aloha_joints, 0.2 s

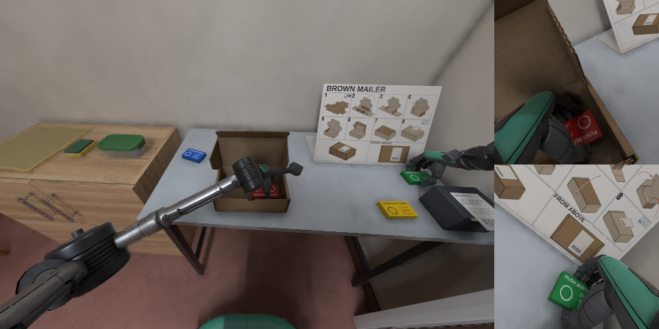R joints 48 52 -4 46 60 -62 -32, 568 -631 21, 0 -1 -100, 100 -5 1, 57, tips 15 12 124, 21 83 126, 4 84 125, -12 82 122, -27 83 109. L joints 53 18 -63 105 19 -80 72, 501 -70 28, 0 -26 -97, -100 1 -1, 51, tips 16 -12 124, 21 -78 126, 4 -78 125, -13 -78 121, -27 -77 109. Torso joints 216. Base. Head 0 34. Camera 157 0 470, 73 0 -69, 0 -100 0
[0.920, 0.320, -1.092, 1.833, 0.329, -1.394, 1.252, 0.53, 0.016, -0.012, 0.124, 0.021, -0.078, 0.126, 0.004, -0.078, 0.125, -0.013, -0.078, 0.121, -0.027, -0.077, 0.109, 0.837, 0.913, -0.078, 0.799, 1.052, -1.082, -0.564, 0.60, 0.015, 0.012, 0.124, 0.021, 0.083, 0.126, 0.004, 0.084, 0.125, -0.012, 0.082, 0.122, -0.027, 0.083, 0.109, 0.216, 0.000, 0.000, 0.000, -0.002, 0.601]

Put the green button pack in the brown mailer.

[0.921, 0.320, -1.092, 1.833, 0.329, -1.394, 1.252, 0.55, 0.016, -0.011, 0.124, 0.021, -0.079, 0.125, 0.004, -0.079, 0.125, -0.013, -0.080, 0.121, -0.027, -0.079, 0.109, 0.837, 0.913, -0.078, 0.799, 1.052, -1.082, -0.564, 0.38, 0.015, 0.015, 0.124, 0.021, 0.075, 0.126, 0.004, 0.075, 0.125, -0.012, 0.080, 0.122, -0.028, 0.079, 0.109, 0.216, 0.000, 0.000, 0.000, -0.002, 0.601]
